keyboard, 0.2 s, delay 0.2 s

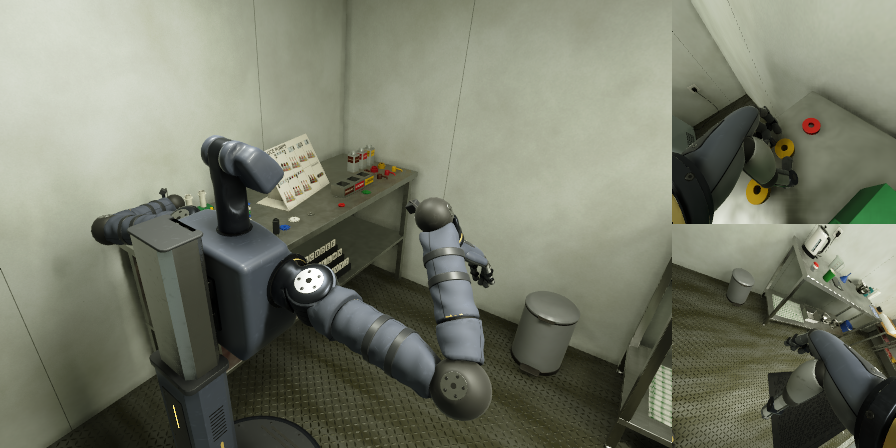R 289 528 742, 0 100 0, 93 0 37, 96, tips 15 -12 123, 21 106 124, 4 106 125, -13 107 122, -28 104 102. L -737 799 1384, -21 91 35, 84 -1 54, 25, tips 16 -19 106, 16 -75 107, 6 -43 74, -10 -40 66, -21 -39 59. Base. Camera 1613, 1 46 89, 100 -2 0

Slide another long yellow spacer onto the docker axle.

L> f3 thumb 1 8 2 index -1 -8 3 middle 0 0 2 ring 1 0 2 little 0 0 1
